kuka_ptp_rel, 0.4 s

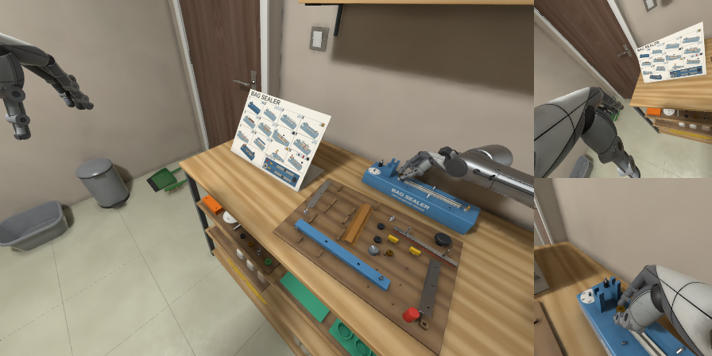R joints 49 72 -54 83 82 -33 46, 761 -457 85, 15 49 -86, 97 -25 3, 4, tips 16 36 134, 18 64 136, 7 47 73, -11 44 64. L joints 52 112 -17 131 102 -76 48, 472 399 414, 0 0 -100, -100 0 0, 104, tips 9 10 133, 25 -112 135, 6 -113 135, -11 -113 131. Torso joints 661. Base. Camera 138 5 570, 76 5 -65, 6 -100 0

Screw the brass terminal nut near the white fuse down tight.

R: PTP_REL {A1 -8.54, A2 -5.57, A3 8.40, A4 9.96, A5 -43.73, A6 -22.03, A7 52.61}
R: GRIP(0.0)
R: SET_middle({middle_x 0.0, middle_y 0.1, middle_z -2.4})
R: SET_ring({ring_x 0.0, ring_y 0.8, ring_z -2.5})
L: PTP_REL {A1 -0.06, A2 0.39, A3 -0.16, A4 0.05, A5 0.17, A6 0.41, A7 -0.13}
